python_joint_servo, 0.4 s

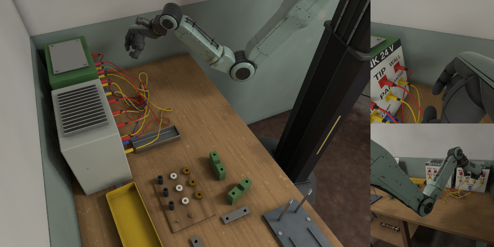R joints 10 26 107 -20 -89 67, 734 -161 204, 52 16 -84, 29 -96 0, 13, tips 22 33 128, 23 78 130, 8 53 89, -13 48 79. Torso joints 651. Base. Camera 647 813 827, -10 -66 -74, -99 15 -1
arm.servo_j([0.170, 0.462, 1.866, -0.352, -1.548, 1.163])
arm.gripper.move(0.013)
arm.move_thumb(0.022, 0.033, 0.128)
arm.move_index(0.023, 0.078, 0.130)
arm.move_middle(0.008, 0.053, 0.089)
arm.move_ring(-0.013, 0.048, 0.079)
torso.move(0.651)
base.move(0.000, 0.000, 0.000)

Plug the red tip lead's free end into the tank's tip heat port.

arm.servo_j([0.148, 0.323, 2.178, -0.259, -1.666, 1.063])
arm.gripper.move(0.036)
arm.move_thumb(0.019, 0.016, 0.140)
arm.move_index(0.020, 0.094, 0.138)
arm.move_ring(-0.014, 0.048, 0.079)
